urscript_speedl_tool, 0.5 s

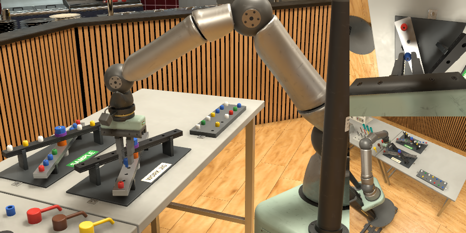R -152 524 1174, 1 100 0, -96 0 28, 15. Base. Camera 1422, -1 33 94, 100 4 0

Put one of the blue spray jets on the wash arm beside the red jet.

speedl(in_tool([0.032, 0.009, 0.050, 0.00, 0.00, 0.00]), a=5)
rq_move(255)
set_base([0.000, 0.000, 0.000])
